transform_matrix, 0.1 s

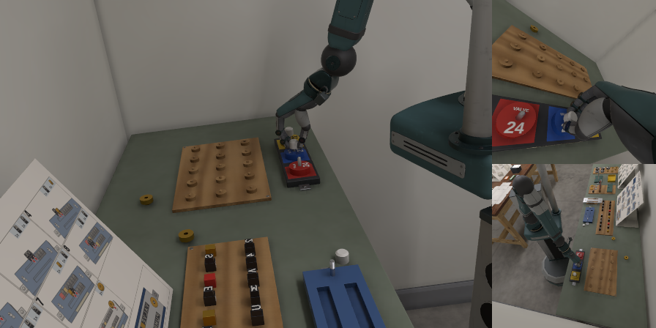R 390 273 50, 1 1 -100, 79 61 1, 12, tips 15 32 124, 22 61 125, 4 57 124. Base. Camera -568 743 508, 85 -30 -42, -38 -92 -11
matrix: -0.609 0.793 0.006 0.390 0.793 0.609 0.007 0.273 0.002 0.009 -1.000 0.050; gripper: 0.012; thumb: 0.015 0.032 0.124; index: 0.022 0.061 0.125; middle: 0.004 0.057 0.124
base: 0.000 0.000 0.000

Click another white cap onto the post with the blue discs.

matrix: -0.609 0.793 0.001 0.389 0.793 0.609 0.001 0.273 0.000 0.001 -1.000 0.047; gripper: 0.001; thumb: 0.018 0.057 0.114; index: 0.020 0.046 0.119; middle: 0.004 0.051 0.122
